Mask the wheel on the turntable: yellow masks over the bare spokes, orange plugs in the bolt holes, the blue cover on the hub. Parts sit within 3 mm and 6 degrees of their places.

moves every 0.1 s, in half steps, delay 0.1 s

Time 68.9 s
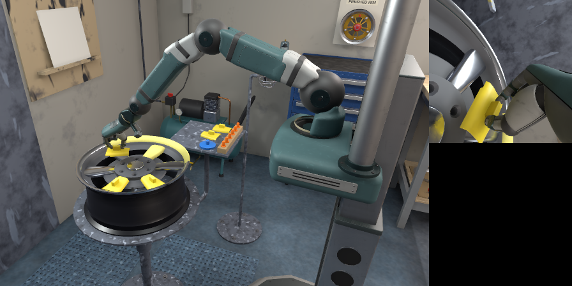C528 R405648512493592538401499483013t515526624i515565625m506544563e500540481

R460518443500490500500
R473514458500492500500
R485508476
hold
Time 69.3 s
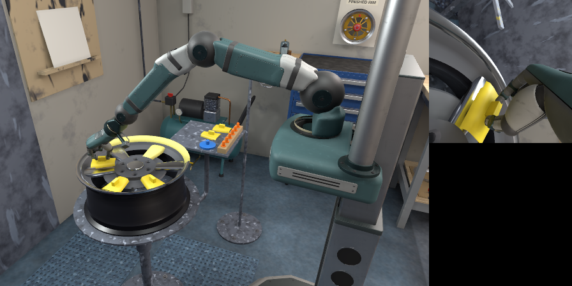C528 R399651503491592537402499478013t515526624i515565625m506544563e497545477

hold
hold
R496514498
R494530497
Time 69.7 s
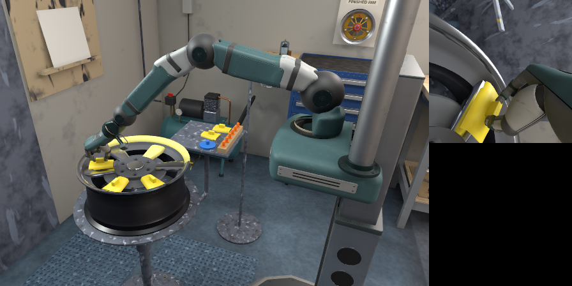C528 R398652503491592537402499478013t515526624i515565625m506544563e497546477

R496536500
R498530500
R500516500500500500500
R500506500
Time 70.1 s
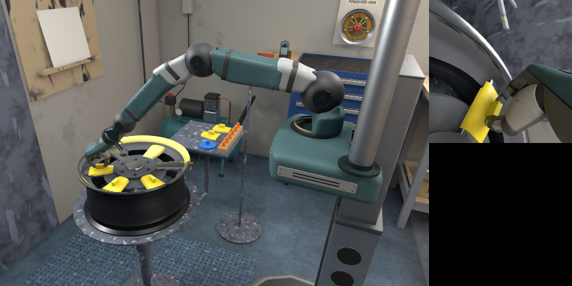C528 R398658502491592537402499478013t515526624i515565625m506544563e495552477

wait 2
Rt500507499i501494499
Rt500499500i500499500
Rt500498500i500502500
Rt500496500i500504500
Rt500492500i500510500m500500502
Rt500492500i500510500m500500506
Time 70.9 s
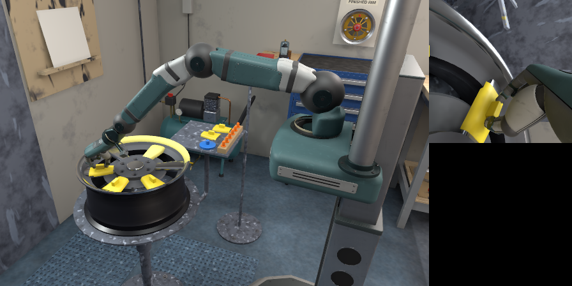C528 R398659502491592537402499478018t515523624i515569625m506544563e495552477

Rt500495500i500506500m500499509
hold
Rm500500505
Rm500500503
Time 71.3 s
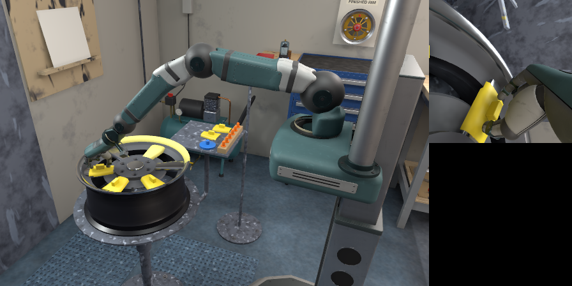C528 R398659502491592537402499478028t514517624i515577625m506543572e495552477

R502488498
R504468497
R517452508t500501500
R539446527502504500500
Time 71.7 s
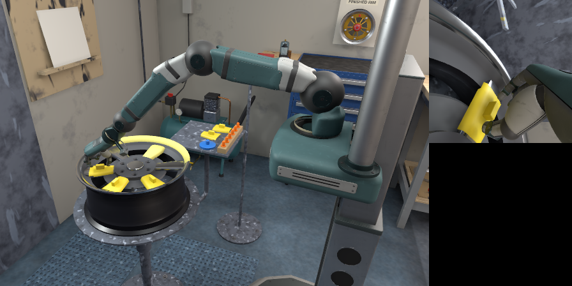C528 R399654502491592537402499478028t515517624i515577625m506543574e497546477

R562452552504506500500
R582466572504510500500
R593480584504514498500
R596490590504514498500
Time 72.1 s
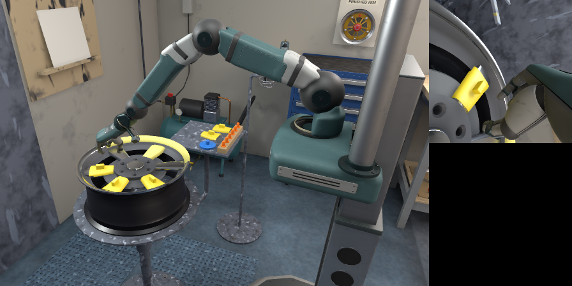C528 R415645516493591541401499485027t515517624i515577625m506543574e504532483

R598496592504516498500
R598500592504516500500
R598502592506516501500
R598506594506518499500
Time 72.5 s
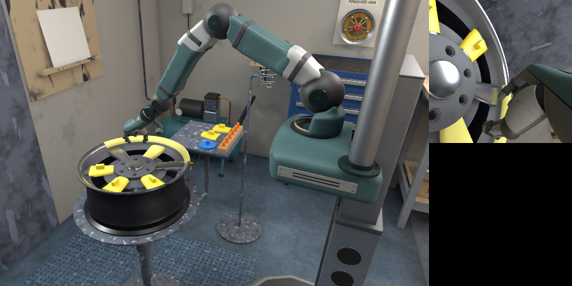C528 R433645532497590544400499495027t515517624i515577625m506543574e511525492

R600508594504518498500
R598510594504520498500
R598510594504520498500
R598512594504520498500
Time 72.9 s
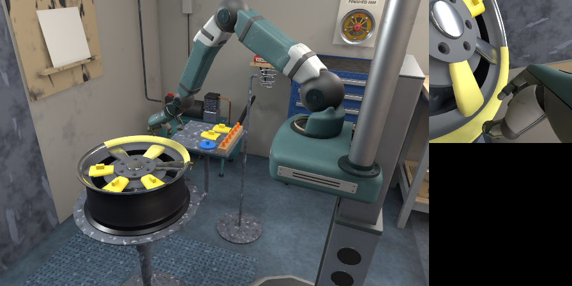C528 R454646551503588547400499509027t515517624i515577625m506543574e519523502

R598512594504520498500
R598514594504520498500
R598514592504520498500
R596514590504520498500
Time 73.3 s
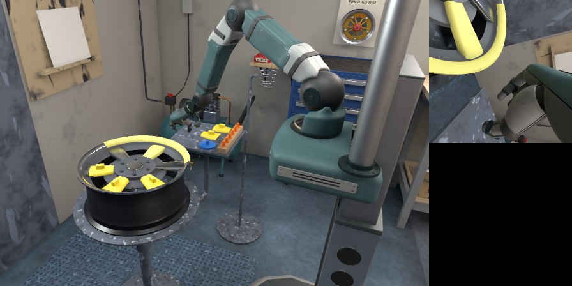C528 R474649571511587548403500523027t515517624i515577625m506543574e527525512

R589514583502520498500
R578514574502518498500
R562510558502514498500
R547508542502510500500
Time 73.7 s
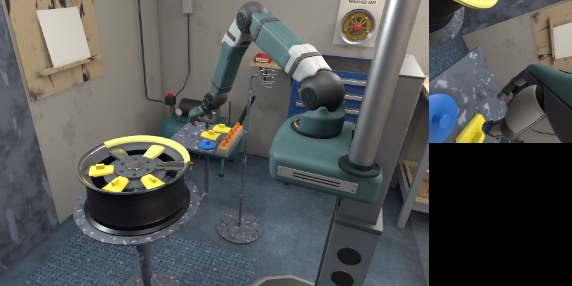C528 R491652587519586548407500536027t515517624i515577625m506543574e534528520

R531504528500506500500
hold
R504500502500500500500
hold
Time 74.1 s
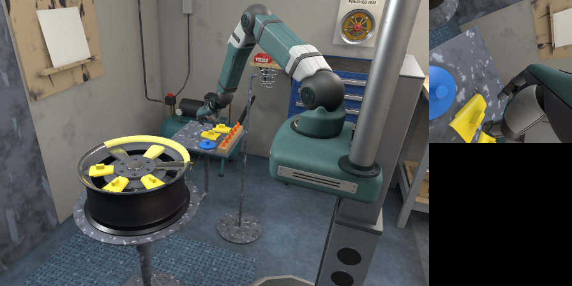C528 R496653591521586547408500540027t515517624i515577625m506543574e536529522

hold
R505516511500502500500
R510532519500504500500
R511544524500504500500
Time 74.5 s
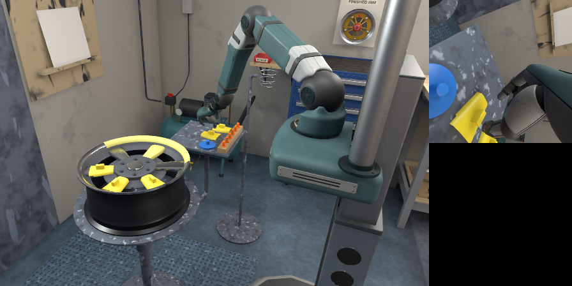C528 R498656593521586547409500541027t515517624i515577625m506543574e536532523

R509544525500504500500
R510540521
R508530517500502500500
R505518509
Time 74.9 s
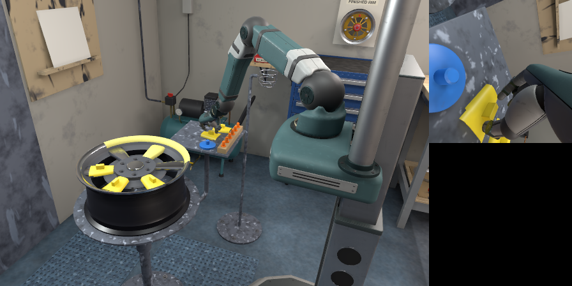C528 R499664598523586546410500543027t515517624i515577625m506543574e537540527

R502506502
hold
hold
Rt500505500i500494500
hold
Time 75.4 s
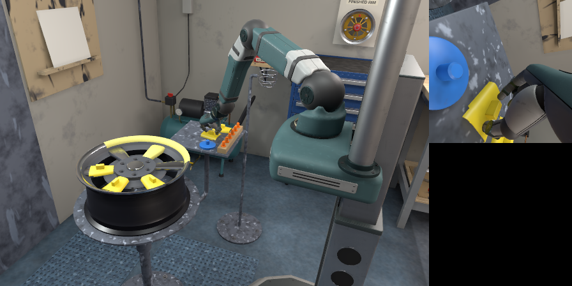C528 R500665598523586546410500544024t515519624i515574626m506543574e537541527

Rt500505500i500494500
Rt500504500i500494500
Rt500504500i500494500
Rt500504500i500494500
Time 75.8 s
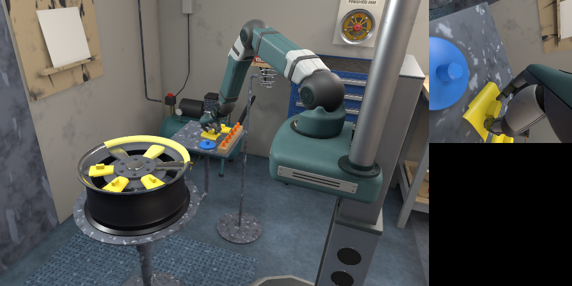C528 R500665598523586546410500544016t515524625i515567626m506543574e537541527

Rt500505500i500494500
Rt501503499i501496499
Rt501508498i502491497m500500498
Rt501513497i502487496m500500497
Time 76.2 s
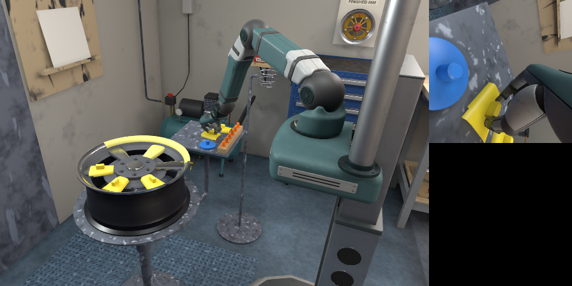C528 R500665598523586546410500544015t515525624i515566626m506543574e537541527

R500496500m500500497
R500478500t501514497i501487497m500500497
R500456500m500500497
R498434496i502487496m500500497
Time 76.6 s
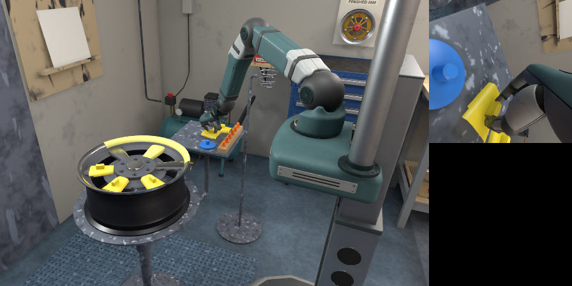C528 R500661598523586546410500544013t515526624i515565626m506543570e537537526

R497416492
R492398483500498500500m500500497
R487388472500494500500
R481390453500492500500
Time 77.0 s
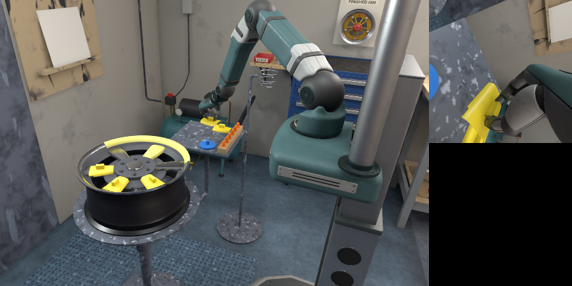C528 R498640595521586547409500542013t515525625i515564625m507544566e540521518

R473398438500490500500m500500497
R463414421500486498500
R457432408500482498500
R452456396500480498500m500501499
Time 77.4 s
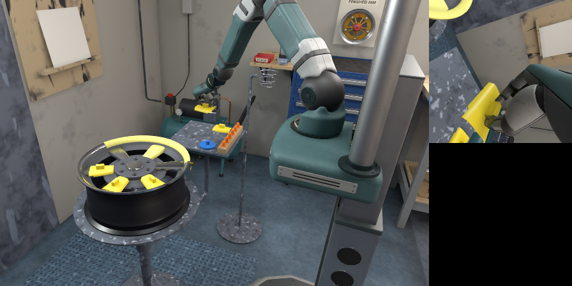C528 R491622579517585549405500532013t515525625i515564625m507544563e542505504

R449478389500478500500
R447500385498476500500
R445516385498476498500
R447532387500474500500
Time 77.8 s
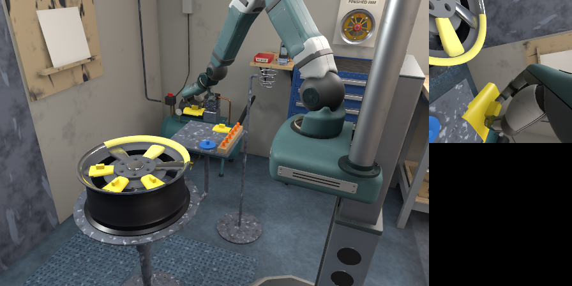C528 R480620555509585552401501516014t515525625i515564625m507544563e539499493

R449544389500474500500
R450556393500476500500
R452566398500476500500
R455574404500478500500
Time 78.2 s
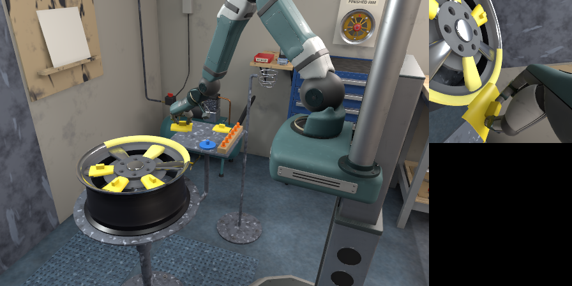C528 R470631534500585553400501498014t515525625i515564625m507544563e529504489

R460578413498480500500
R466574428498484500500
R475564443500486500500
R481550457500490502500
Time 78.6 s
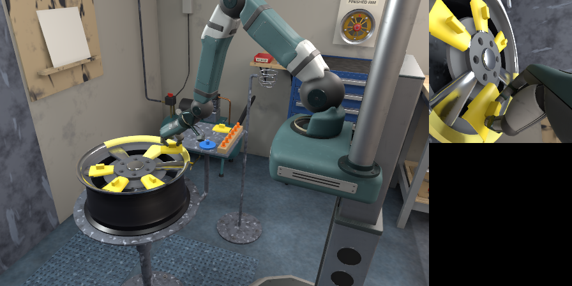C528 R463646519494585552401502485014t515525625i515564625m507544563e516515487

R487536470500494502500
R494520483
hold
hold
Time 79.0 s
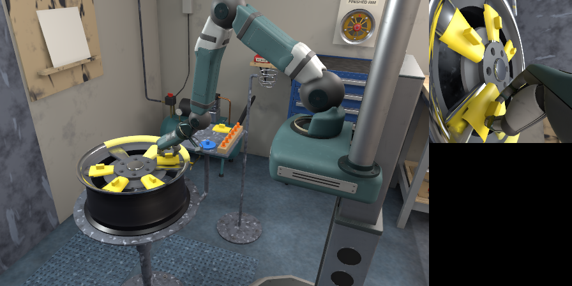C528 R461652515491585552402501482014t515525625i515564625m507544563e513519487

hold
R498516500498500500500
R496530502496502498500
R496534502
R498528500
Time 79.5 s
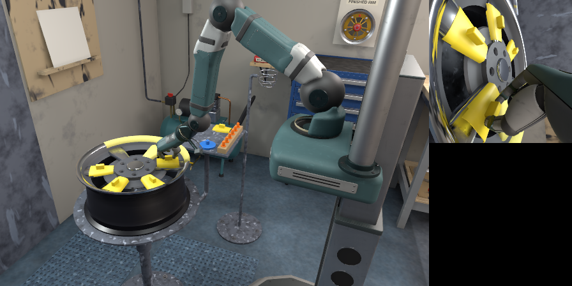C528 R460656515493586551401502483014t515525625i515564625m507544563e510523488

R502518498
hold
hold
Rt500511498i501491498
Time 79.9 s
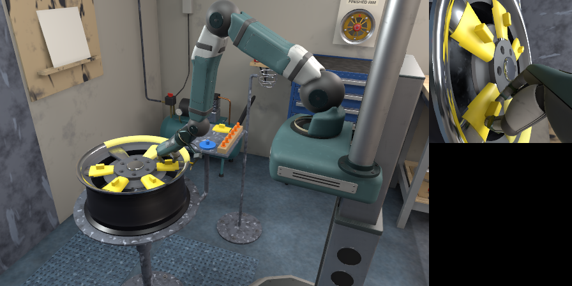C528 R460659515493586551401501483014t515525625i515564625m507544563e509525488

Rt500504499i500497499
Rt500499500i500501500
Rt500497500i500503500
Rt500495500i500504500
Rt500494500i500508500m500499505
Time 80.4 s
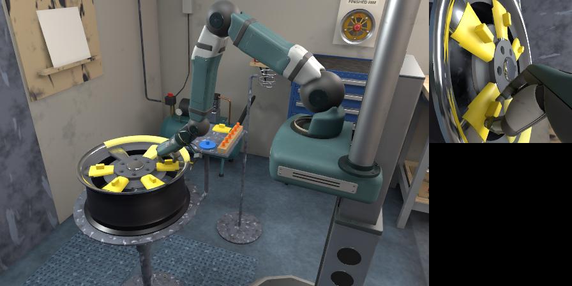C528 R461659515493586551401501483018t515523625i515567625m507544563e509525488

Rt500496500i500506500m500500506
Rt500499500m500500507
Rm500500506
Rm500499505
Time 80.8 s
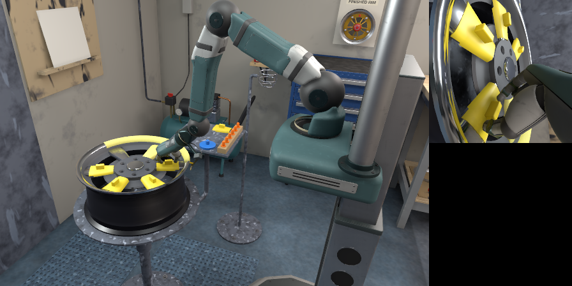C528 R461659515493586551401502483025t515519625i515574625m507544571e509525488

R500496500
R501480494
R499462488498502502500
R499452476489508505500
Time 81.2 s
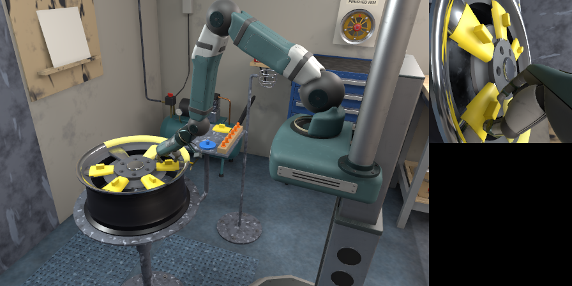C528 R460655514492586550401501484024t515519625i515574625m507543573e511521487

R494454465481514508500
R491460457473520509500
R490468452469524510500
R492474451469526510500m500501501
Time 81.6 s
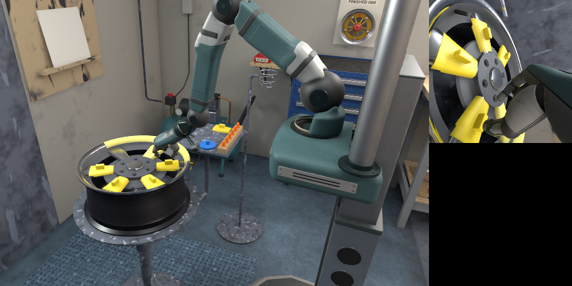C528 R459646504492593535400492498024t515519625i515574625m507543574e515513481

R490480452469526510500
R490484452467526510500
R490486452467526510500
R490488452467526510500
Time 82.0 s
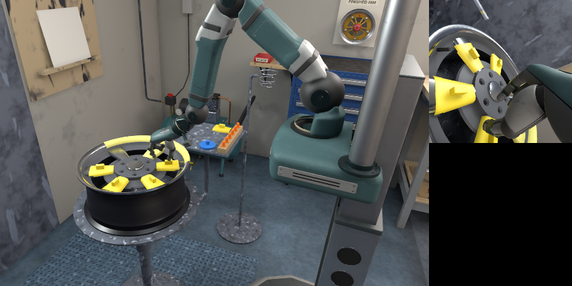C528 R457643495490598516402487517024t515519625i515574625m507544574e516510477

R490490452467526508500
R490492452467526508500
R490494452467526508500
R490498452467526508500
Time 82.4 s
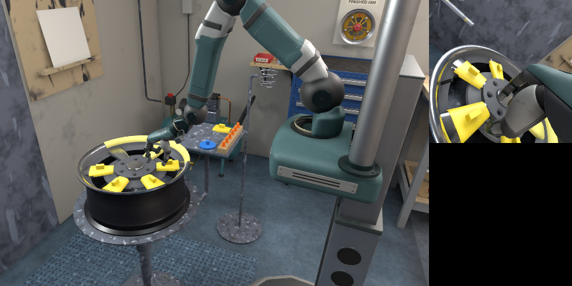C528 R455641484485599494408488538024t515519625i515574625m507544574e516509473

R489500454467526506500
R491502455467526506500
R492504453465526506500
R492508453465526504500
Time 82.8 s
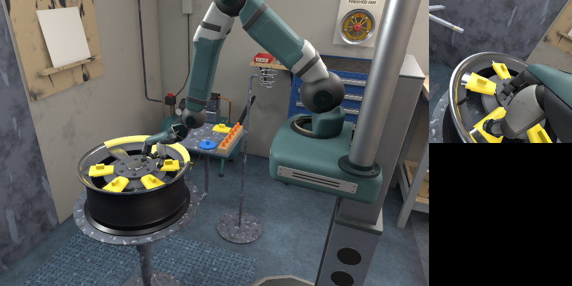C528 R453641474477594474418495557024t515519625i515574625m507544574e514510469

R490512452465526504500
R489516454467524504500
R491522459470522502500
R494532465476518501500
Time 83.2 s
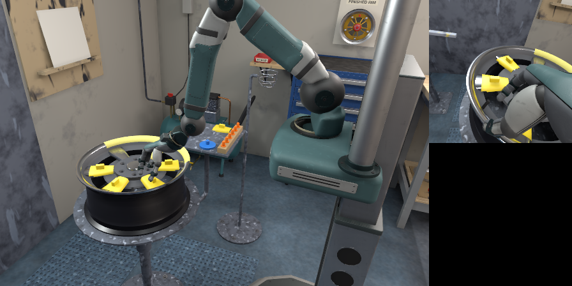C528 R450644464468585457430509571024t515519625i515574625m507544574e510514464

R497538473482514502500
R498538484488508503500
R499534494
R500522500500500500500
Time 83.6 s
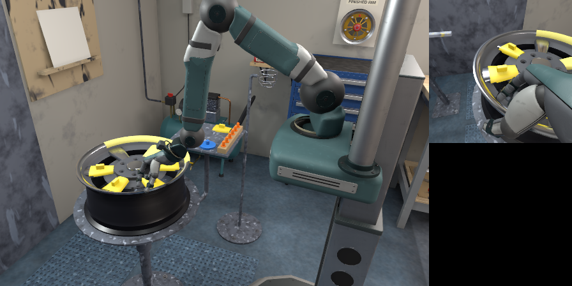C528 R449651459462579451436517575024t515519625i515572625m507544574e505521463

R504512500
R508510499
R514510502i498503501
R528510505498502496500i498504501
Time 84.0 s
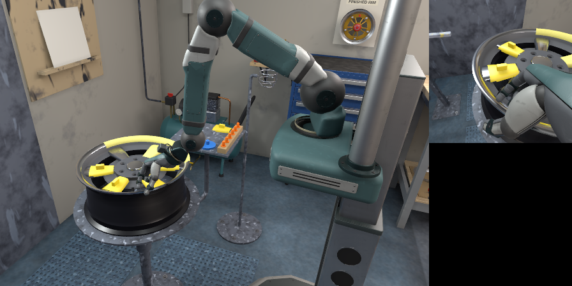C528 R449652459462579451436516575023t515519625i516571625m507544574e505521463

R541510511498504496500
R552510518498506496500i497505501
R559510525498508496500i497506501
R564508536498512496500i496506500
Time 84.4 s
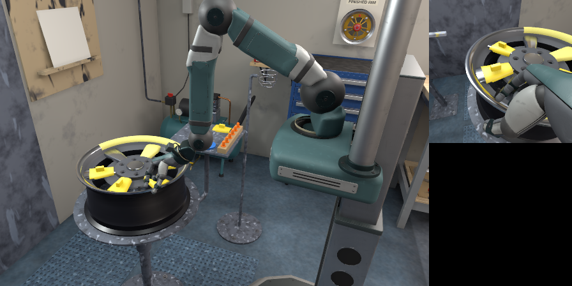C528 R458651463460578453439516578023t515519625i517571625m507544574e506520466

R567510544498514496500i496507500
R566510554498518496500
R563508562498520496500i497508501
R556508569498522496500
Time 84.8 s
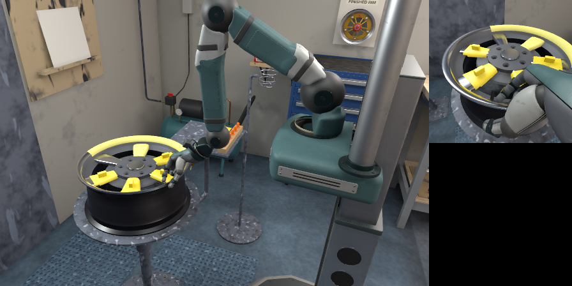C528 R471651473455578457448516584023t515519625i515571625m507544575e508520475

R550510574498524496500i497509501
R541510579498524496500
R532510584498524496500
R522510585498524498500i497510501
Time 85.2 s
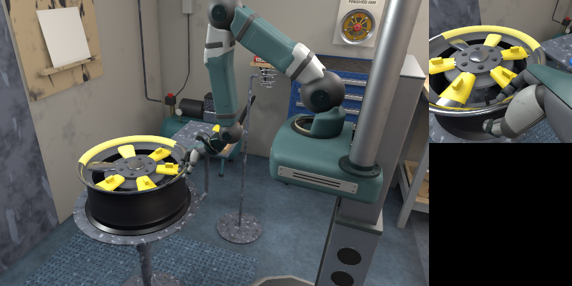C528 R480651489448578466463516592023t515519625i515571625m507544575e512520487

R512510582498522498500i497510500
R505510575498518498500i497510500
R500510568498516496500i497510500
R495510558498512496500
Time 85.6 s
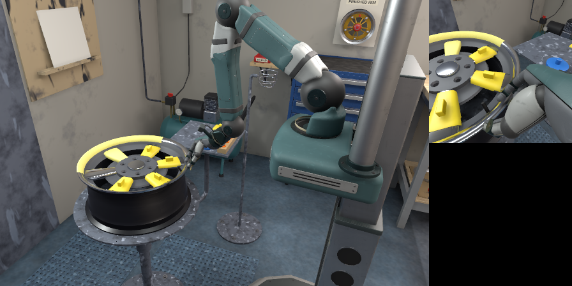C528 R482651506444578474477516596024t515519625i515574625m507544575e517519495

R495512546498510498500
R494512530
R496512516496504498500
R499510506i497505501
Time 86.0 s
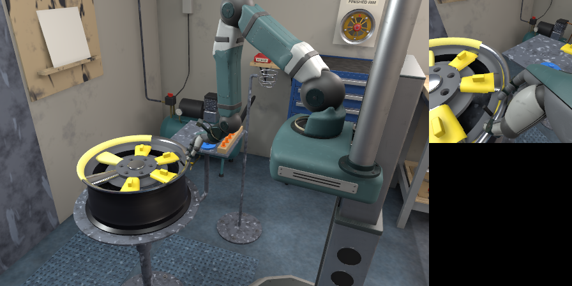C528 R480651515442578478483515597026t515519625i515577625m507544575e519520498

R500504500i497504501
R500492496i497503501
R500482496
R500484498i500499500
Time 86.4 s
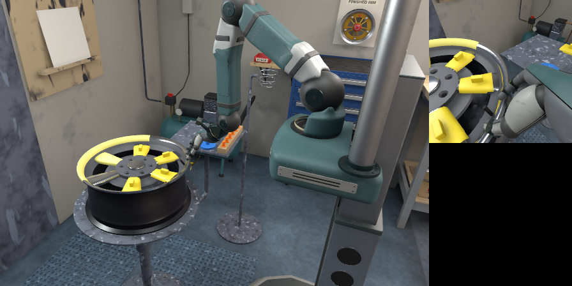C528 R480649515443579477484517597027t515519625i513580626m507544575e521517497

Ri502495500
Ri502494499
hold
R500496502t501505500i501492499
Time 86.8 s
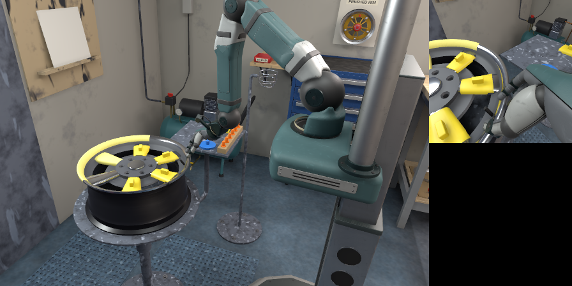C528 R480648515443579477484517597025t515519625i515575626m507544575e521516497

R505482511500502500500i500494500
R511470524502506500500t500505500
R522472549504510500500i500498500
R531480574504516500500t500507499i501494499m500500498
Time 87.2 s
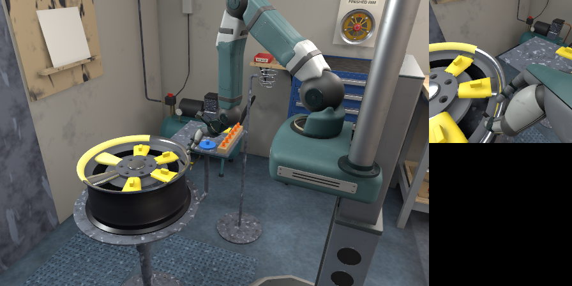C528 R482644519442579479487516598017t515524625i515569625m507544575e526512498

R541492599506522501500t500503499i500497499m499500500
R549500613508524501500t501500500i499500500
R555508617508524501500t500498501i499503501
R554514621508524501500
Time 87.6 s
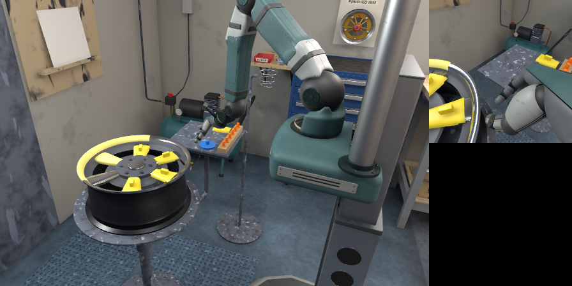C528 R490643540439579492502512599013t515527624i515566625m506544574e534513507

R554516621508522499500t500499500i500501500
R556518621506522499500
R556520621506522499500
R556520621508520499500
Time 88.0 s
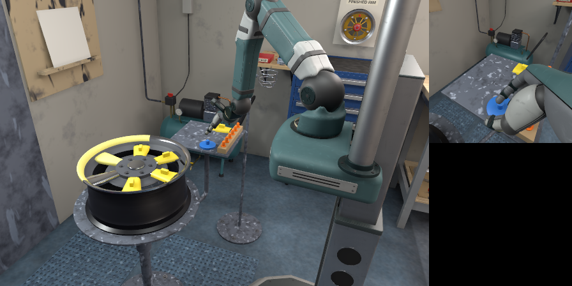C528 R501646565439579505518508598015t515526624i515568625m506544574e541520518

R556522621508518499500
R556522621506516499500
R554520619506516499500
R553518615506514499500
